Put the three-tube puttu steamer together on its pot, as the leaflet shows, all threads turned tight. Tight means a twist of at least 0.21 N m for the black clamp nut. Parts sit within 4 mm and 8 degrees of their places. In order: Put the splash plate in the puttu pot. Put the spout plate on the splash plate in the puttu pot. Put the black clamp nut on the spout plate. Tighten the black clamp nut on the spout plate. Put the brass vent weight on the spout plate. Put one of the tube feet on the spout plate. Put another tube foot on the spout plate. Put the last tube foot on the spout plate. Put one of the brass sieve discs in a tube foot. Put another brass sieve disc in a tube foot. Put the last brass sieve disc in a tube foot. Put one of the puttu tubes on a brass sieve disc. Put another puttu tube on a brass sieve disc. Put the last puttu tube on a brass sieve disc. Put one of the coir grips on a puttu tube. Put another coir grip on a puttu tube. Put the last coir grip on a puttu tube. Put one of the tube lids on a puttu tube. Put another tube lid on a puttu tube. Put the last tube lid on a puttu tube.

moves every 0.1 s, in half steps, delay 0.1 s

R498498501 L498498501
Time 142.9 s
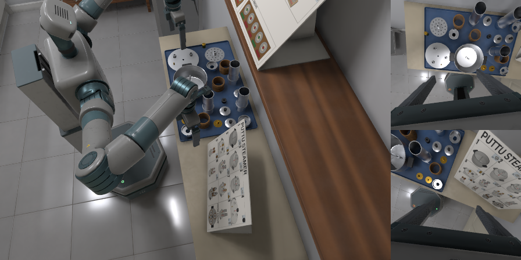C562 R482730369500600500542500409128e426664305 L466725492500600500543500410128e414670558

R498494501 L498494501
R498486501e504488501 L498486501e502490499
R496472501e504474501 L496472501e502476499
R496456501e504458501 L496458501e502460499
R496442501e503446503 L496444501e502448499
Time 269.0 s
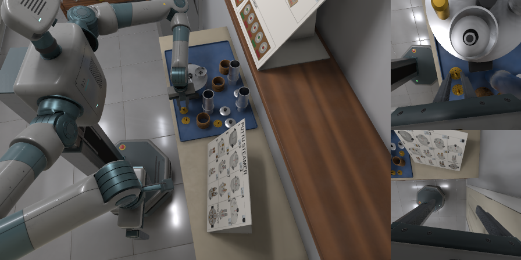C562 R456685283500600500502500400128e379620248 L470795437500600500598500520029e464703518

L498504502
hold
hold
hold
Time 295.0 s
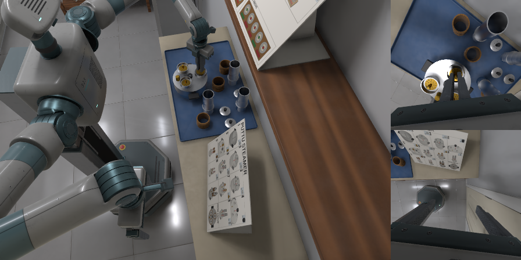C562 R456685283500600500502500400128e379620248 L493764477500600500581500441011e445678545

L498510502
L498510500
L498508500
L498506500
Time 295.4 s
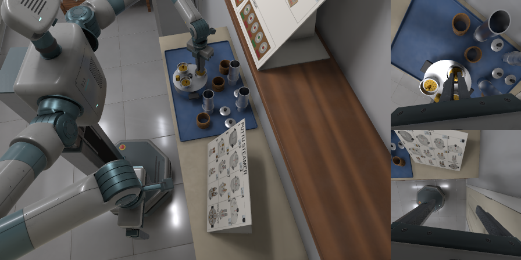C562 R456685283500600500502500400128e379620248 L493766478500600500581500441011e445679545

hold
hold
hold
hold
L496498501500500500517
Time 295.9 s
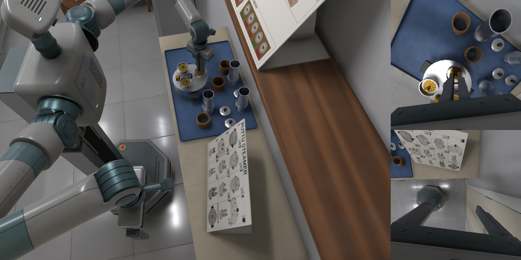C562 R456685283500600500502500400128e379620248 L493767477500600500581500441011e445679545

hold
hold
hold
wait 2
L498474502e502480500
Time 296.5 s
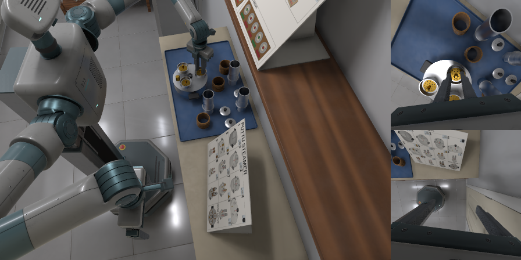C562 R456685283500600500502500400128e379620248 L493767477500600500581500441028e445679545

L498454502
L498452500
hold
L498486500
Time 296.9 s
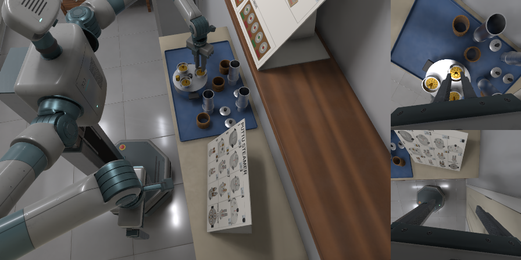C562 R456685283500600500502500400128e378621248 L493761477500600500581500441028e444676545

hold
hold
hold
L517494504498500500540
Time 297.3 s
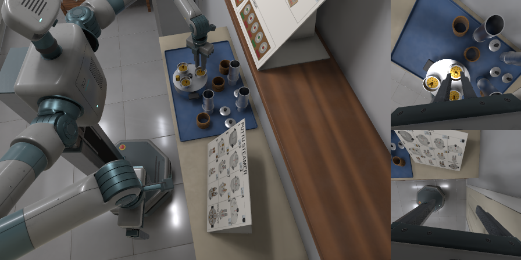C562 R456685283500600500502500400128e379621248 L493761478500600500581500441028e444675545

L539490506498500500540
L568484510498500500540
L589480513500500500510
L606476517
